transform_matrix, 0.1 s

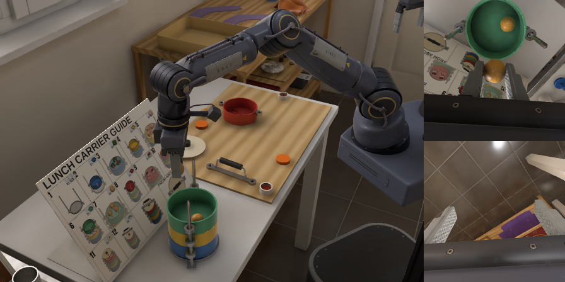R 403 -305 279, 0 0 -100, 0 100 0, 110. L 95 772 252, -1 0 -100, -85 52 1, 29. Base. Camera -680 1099 918, 72 -39 -58, -48 -88 -1
right matrix: -1.000 0.000 -0.002 0.403 0.000 1.000 0.000 -0.305 0.002 0.000 -1.000 0.279; gripper: 0.110
left matrix: -0.524 -0.852 -0.005 0.095 -0.852 0.524 0.002 0.772 0.001 0.005 -1.000 0.252; gripper: 0.029
base: 0.000 0.000 0.000

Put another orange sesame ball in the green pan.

left matrix: -0.516 -0.856 0.002 0.095 -0.856 0.516 -0.003 0.772 0.002 -0.003 -1.000 0.250; gripper: 0.027
